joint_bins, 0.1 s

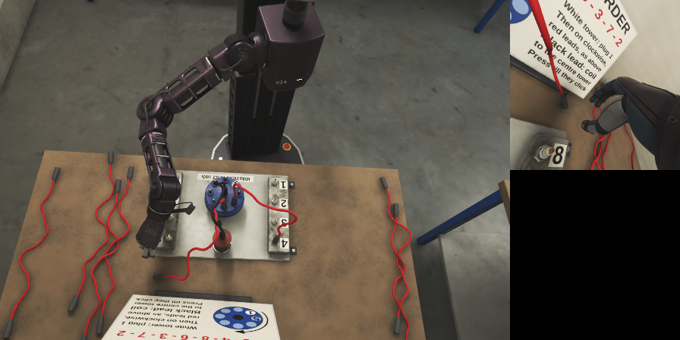R joints 31 65 -25 85 34 -64 42, 530 -512 953, 8 -17 -98, 84 -52 16, 34, tips 12 16 105, 20 62 105, 5 62 106, -8 34 55, -18 33 50. Torso joints 690. Base. Camera 857 -385 2069, -41 18 -90, 24 97 8

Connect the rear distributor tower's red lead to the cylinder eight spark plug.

131 117 124 120 106 125 141 107 128 128 128 128 128 128 128 128 128 128 128 128 128 128 128 128 128 128 128
